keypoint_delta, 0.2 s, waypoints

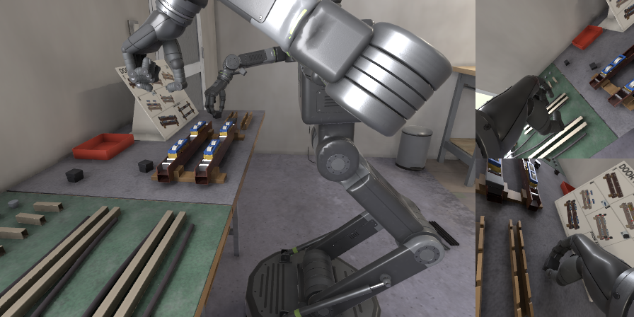R -103 300 1273, 0 100 -1, -75 -1 -66, 24, tips 15 28 124, 23 67 125, 6 67 125, -10 41 61, -21 40 55. L -145 89 531, 0 100 0, 95 0 -32, 19, tips 16 -23 107, 17 -70 108, 6 -43 74, -10 -40 66, -22 -39 59. Base. Camera 1196, -1 38 92, 100 3 0

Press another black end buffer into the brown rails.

R495481460486500494513500507t504529489i498486495m499486494r500500498l500500499 L500500500505500499496500502t500500500i500500500m500500500r500500500l500500500 B500500500
